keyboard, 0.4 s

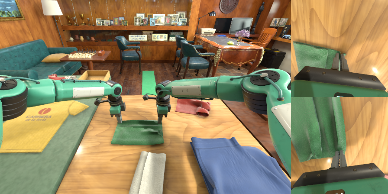R 81 520 571, -6 100 0, 0 0 100, 3. L -146 520 575, 7 100 1, 0 -1 100, 6. Base. Head 0 32. Camera 1325, 0 53 85, 100 0 0

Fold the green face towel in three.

R> r19 s11 x2 L> a1 r18 s11 z2
